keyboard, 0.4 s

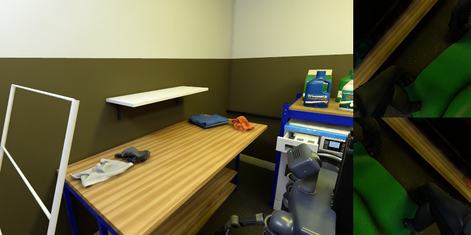R 319 1333 1121, 12 99 -9, -80 16 58, 55, tips 15 12 125, 21 81 126, 4 82 125, -13 82 121, -28 85 109. L 156 1334 975, 9 99 -13, 57 -16 -81, 55, tips 15 -11 124, 21 -82 126, 4 -82 125, -13 -82 122, -27 -84 109. Base. Camera 1354, -1 28 96, 100 3 0

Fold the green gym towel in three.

R> f4 index 1 2 0 L> a1 f4 index 1 -2 0
